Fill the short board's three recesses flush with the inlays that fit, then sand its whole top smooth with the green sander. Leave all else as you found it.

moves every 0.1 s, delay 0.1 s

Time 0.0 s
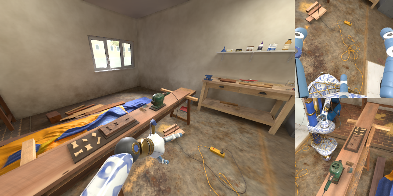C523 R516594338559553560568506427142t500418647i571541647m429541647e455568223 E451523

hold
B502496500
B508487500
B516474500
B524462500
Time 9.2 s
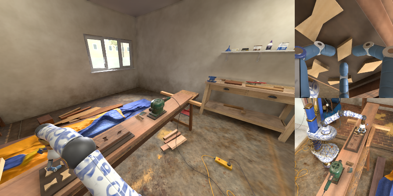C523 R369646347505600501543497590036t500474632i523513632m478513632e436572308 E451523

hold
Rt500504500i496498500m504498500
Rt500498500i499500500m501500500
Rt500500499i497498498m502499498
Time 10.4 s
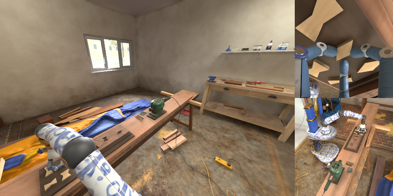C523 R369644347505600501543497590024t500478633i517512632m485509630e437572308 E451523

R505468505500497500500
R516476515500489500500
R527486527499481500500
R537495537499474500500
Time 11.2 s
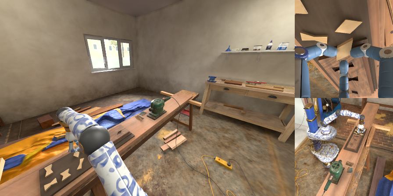C523 R388631366504600502498498600024t500478633i518512632m485509630e450564315 E451523

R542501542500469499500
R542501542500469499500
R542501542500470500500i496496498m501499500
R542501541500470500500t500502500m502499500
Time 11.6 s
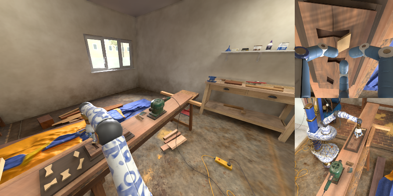C523 R405631384503600504455498589021t500481631i516508631m485509630e459562322 E451523

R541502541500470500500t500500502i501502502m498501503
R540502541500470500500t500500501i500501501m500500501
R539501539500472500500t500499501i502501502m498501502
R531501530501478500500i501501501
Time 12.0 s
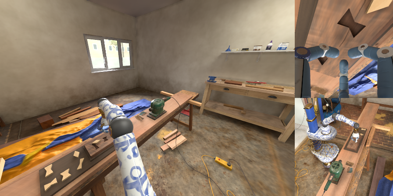C523 R423632401501600505422498562019t500481632i515509631m485509632e468566331 E451523

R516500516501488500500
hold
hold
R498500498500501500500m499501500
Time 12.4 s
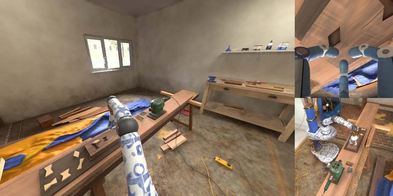C523 R431632410499600505411497545021t500481632i516509632m484509633e472569336 E451523

R490499490500507500500t500494500i506503500m494503500
R479497479500514500500t500490501i509505500m491505500
R467495467500521500500
R460496460500526500500t500495500m495503500
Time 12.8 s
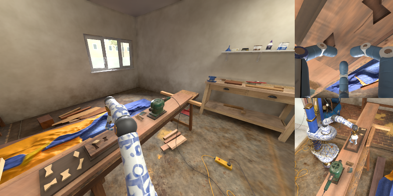C523 R427632405500600505416497553031t500476633i520512632m480512633e470567333 E451523

R458496457500528499500
R459495459500527499500
R468496468500522500500
R478498477500515500500
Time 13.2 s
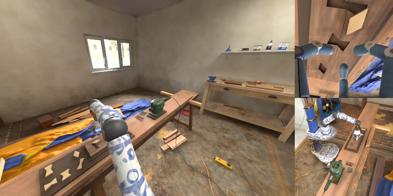C523 R410630388503600505442497581042t500471633i525514632m475514633e461562324 E451523

R489499488500508500500
hold
R500500500
hold
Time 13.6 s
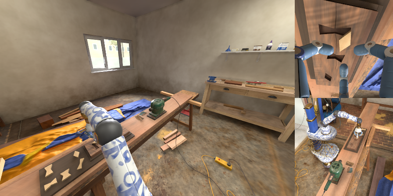C523 R404629382503600505454497589042t500471633i525514632m475514633e458562321 E451523

R500501500
R500508501
R500516501
R500519501499499501500
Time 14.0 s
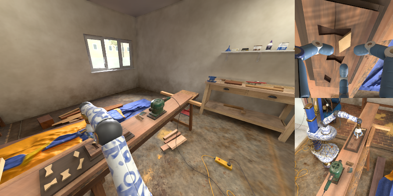C523 R404632382503600505454497589042t500471633i525514632m475514633e458562321 E451523

R500517501
R500510501
hold
R500500500
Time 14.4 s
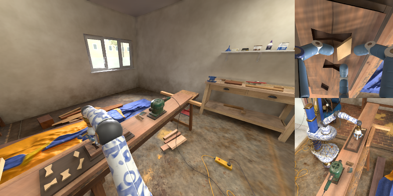C523 R404638383502600504453498588042t500471633i525514632m475514633e458563322 E451523

Rt500504500i498499500m503499500
Rt500507500i493496500m507496500
Ri494497500m504497500
Rt500504500m504497500
Rt500502500i496498500m504498500
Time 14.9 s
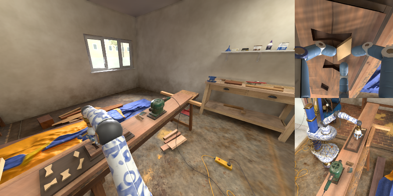C523 R403638383502600504453498588031t500476633i520512632m479512633e458563322 E451523

Rt500502500m504498500
Rt500499499i499499499m501500499
Rt500501498i497497497m503499498
Rm502499498
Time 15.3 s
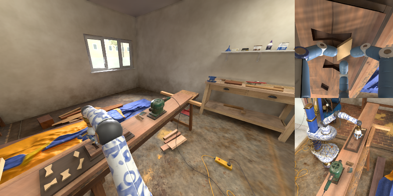C523 R403638383502600504453498588026t500477633i518512633m483510633e458563322 E451523

Rt500504498i496496498m503498498
Ri497496499
hold
hold
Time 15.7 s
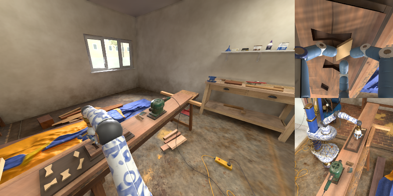C523 R403638383502600504453498588024t500477632i517511632m485509630e458563322 E451523

R501488501
R504477504500497500500
R517480516500489500500
R529492529500481500500
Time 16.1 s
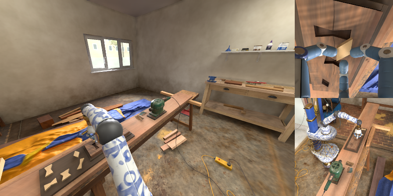C523 R404633383502600504452498588024t500477632i517512633m486508630e458563322 E451523

R538500538500476500500t500503499i497495497
R541502541500474500500
R542503541499474500500
R539503539499475500500
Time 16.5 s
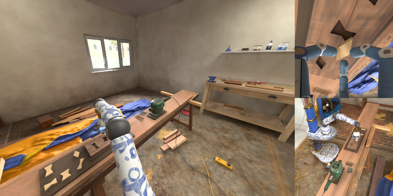C523 R419631398501600505427497568024t500477633i517511633m486508630e465565329 E451523

R531502531500479500500
R522502522501485500500
R511501511501493500500
Ri498494497
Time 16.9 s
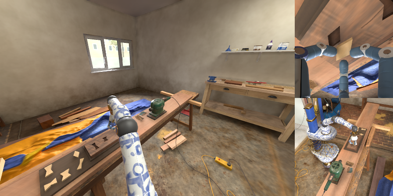C523 R432632411499600504410498543024t500477633i517511633m486508630e471571337 E451523

R500499500
hold
R501500499500499500500
R504502493500497499500
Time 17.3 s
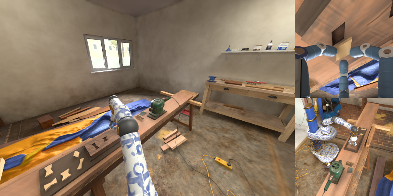C523 R433632412499600504409498542024t500477633i518511632m486508630e472571337 E451523

R507504489501496499500
R507507489501497499500
R505508492500498499500
R502506496
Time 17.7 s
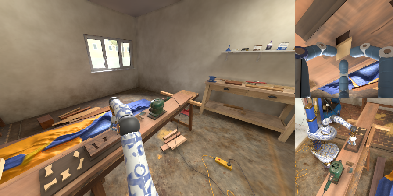C523 R435634409500600505407498538024t500477633i518511632m486508630e474566334 E451523

R501502499500499500500
R500500500
hold
R500500500500501500500
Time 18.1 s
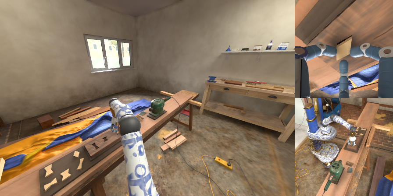C523 R436636408501600505407499536024t500477633i518511632m486508630e474565333 E451523

R500502501500503500500
R500504501501504499500
R500505501501503499500
R500504500
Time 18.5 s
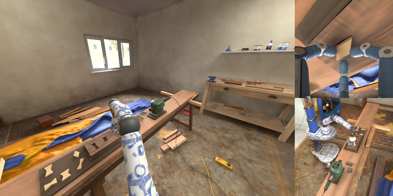C523 R436637408502600506408499540024t500477633i518511632m486508630e474565333 E451523

R500504500
R500503500t500503498i498496498
Rt500501499i499499499
Rt500499500i501500500
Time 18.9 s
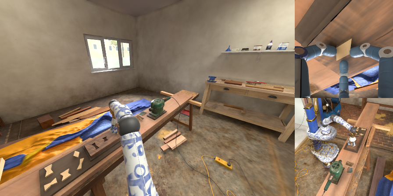C523 R436638408502600506409499540024t500477633i518510632m486508630e474566333 E451523

Ri501501500m499501500
Rt500498500i502501500m498501500
Rt500496500i504503500m493504501
Rt500498500i504502500m493504502
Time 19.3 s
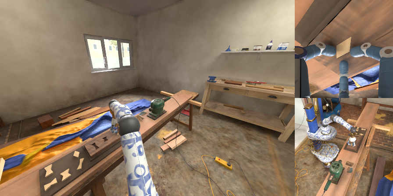C523 R436638408502600506409499540027t500475633i519511632m485509630e474566334 E451523

hold
hold
Rm498501501
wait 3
R500489499
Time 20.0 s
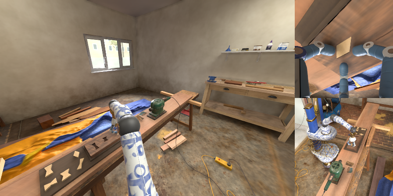C523 R436638408502600506409499540036t500473633i523513632m478513632e474566334 E451523

R498479496t500503499i498499500m502499500
R489481485500499500500i498499499m502499499
R479490473499497500500t500502500i498499500m502499500
R472498461498496500500t500501499i498499499m502499499
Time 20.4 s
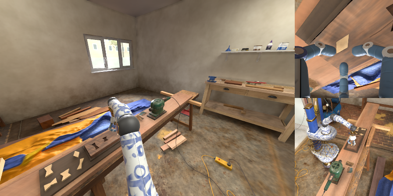C523 R434633405502600506408499540033t500476632i522512632m479512632e473563331 E451523

R468502456498495500500t500502499i496498499m504498499e496485481
R466504453498495500500t500500499i499500500m501500500
R467505454499495501500t500500501i501500501m499500501
R467505454498495501500t500499501m498501501
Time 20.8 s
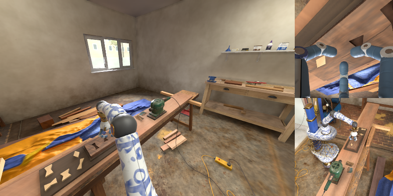C523 R421633388501600504406500534028t500477631i519511631m481511631e471557323 E451523

R467505454498495500500
R466505454498496500500
R466505454498496500500
R468504455498495501500
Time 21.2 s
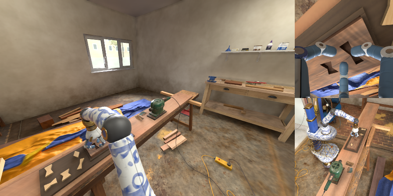C523 R407635368501600503404500527031t500476632i520511632m480512632e467554316 E451523

R470505458498495501500
R476503467499496501500
R483503477499498500500
R492501488499499500500
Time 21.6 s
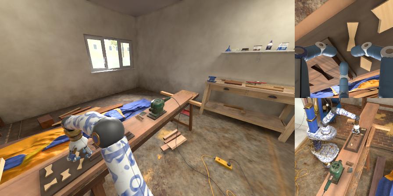C523 R394637351500600501402500521031t500476632i520511632m480512632e463553311 E451523

hold
hold
hold
R497507507
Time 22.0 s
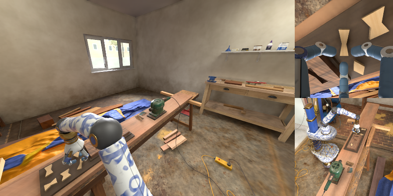C523 R392638348500600500402500520031t500476632i520511632m480512632e461553310 E451523

R495515512
R497520510
R499518504
R500511501
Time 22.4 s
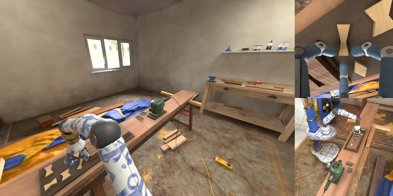C523 R391643351500600500402500520031t500476632i520511632m480512632e459556313 E451523

hold
hold
Rt500503500i498499500m502499500
Rt500505500i496498500m504498500
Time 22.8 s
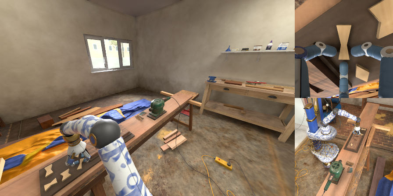C523 R391646352500600500402500520031t500476632i520511632m480512632e458557314 E451523

Rt500505500i496498500
Rt500504500i496498500m504498500
Rt500503500i496498500m504497500
Rt500503500i496498500m504497500
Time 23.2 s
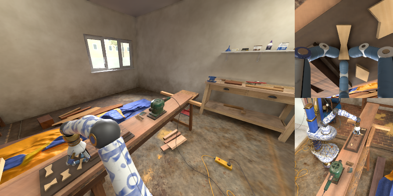C523 R391646352500600500402500520021t500482632i516509633m484510632e458557314 E451523

Rt500499500i499500500m501500500
Rt500502499i497498498m503498498
Rt500502498i496498497m504498497
Rt500503499i496497498
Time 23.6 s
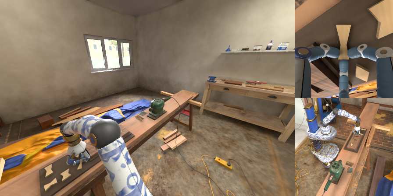C523 R391646352500600500402500520016t500483632i514508632m487508632e458557314 E451523

Rm503498499
Rm502499499
Rt500502499i497498498
R500498500
R500489500
R500479500
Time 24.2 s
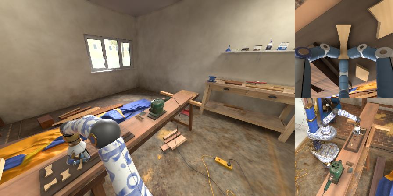C523 R391645352500600500402500520016t500483633i514508633m487507632e459557314 E451523

R501472501500499500500
R502470503500497500500
R508476509500488500500
R514485516500478500500
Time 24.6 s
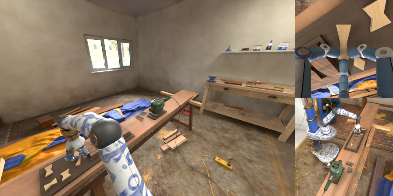C523 R391635352500600500402500518016t500483633i514508633m487507632e460555312 E451523

R519495522500471500500
R520501523499468500500t500503498i497497497m502499499
R517503519499473500500i496497497
R513503514500480500500
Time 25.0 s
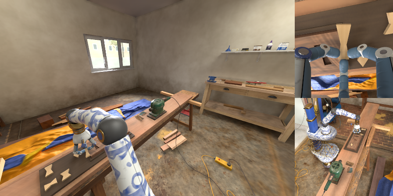C523 R398631360499600500402499480016t500483633i514508633m487507632e465554315 E451523

R507501507501489500500
hold
hold
hold
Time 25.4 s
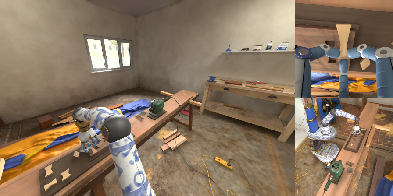C523 R402632364499600500408499462016t500483633i514508633m487508632e467555317 E451523

R498501509
R495503519
R494504523500501501500
R494504522
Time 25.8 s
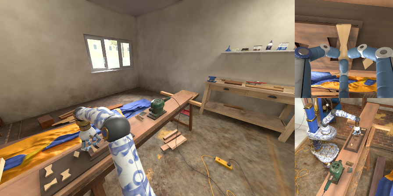C523 R401633368500600500407500462016t500483633i514508633m487508632e466557320 E451523

R495505518501500501500
R496508514
R498505508
R500502503
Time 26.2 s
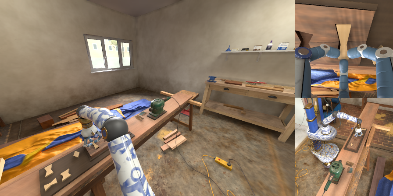C523 R399635375498600500407499463016t500483633i514508633m487508632e463562325 E451523

hold
hold
R501501500502500501500
R501502499
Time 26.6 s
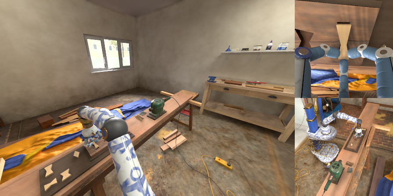C523 R399636376498600501407499463016t500483633i514508633m487508632e463563325 E451523

R501503499501501501500
R500505500
R500506500
R500505500i497497497m502500499
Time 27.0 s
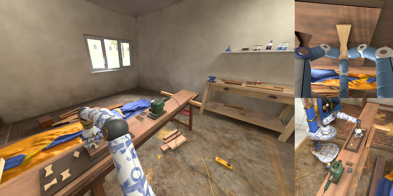C523 R399637376497600502407498463016t500483633i514508633m487508632e463562324 E451523

Rt500501499i499499499m501500500
Rt500499500i501500500m499500500
Rt500498500i501501500m498501500
Rt500497500i502501500
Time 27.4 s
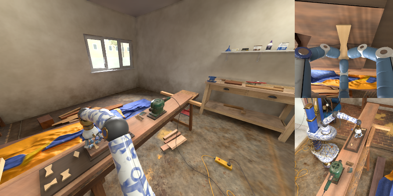C523 R399639376497600503407498463016t500483632i514508633m487508632e463562324 E451523

Rt500497500i504502500m496502500
hold
Ri502501500
Rm499501501
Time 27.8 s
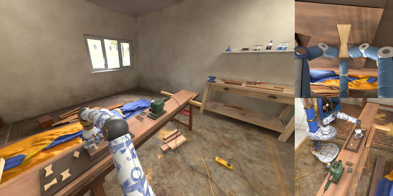C523 R399638376497600502407498463023t500480633i517510632m484509632e463562324 E451523

hold
hold
R500488499500499500500
R498478495500496500500t500498500i502501500m498501500
R490481482500486500500t500496500i504502500m496502500e502495494
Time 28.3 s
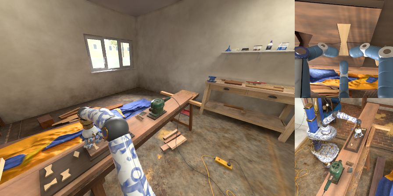C523 R399635376497600503407498462025t500479633i518510633m482510633e464561324 E451523

R483492467500475499500i503502500m497502500e500495492
R477500455500466499500
R474504449500461499500
R473506448500459499500
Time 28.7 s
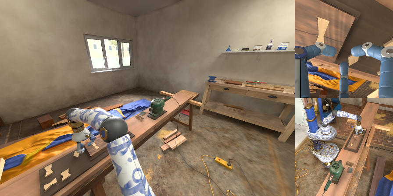C523 R391632361497600502428499430032t500476632i521512633m479512633e463559321 E451523

R472506447500459499500
R473506447500459499500
R473506447499460499500
R473506448499460499500
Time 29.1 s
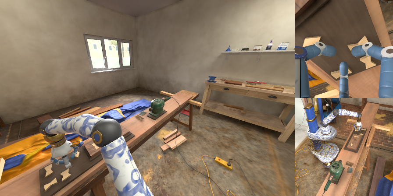C523 R380635339498600501481501402032t500476632i521512633m479512633e459558316 E451523

R475506452500463499500
R480504462500470499500
R487503473499480499500
R493502486499490500500
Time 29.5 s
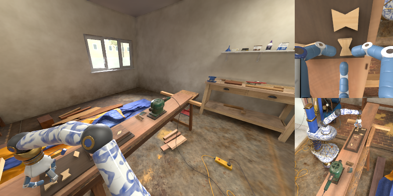C523 R370637320500600501529501404033t500476632i521512633m479512633e451561313 E451523

hold
hold
R501499501500500500500
hold
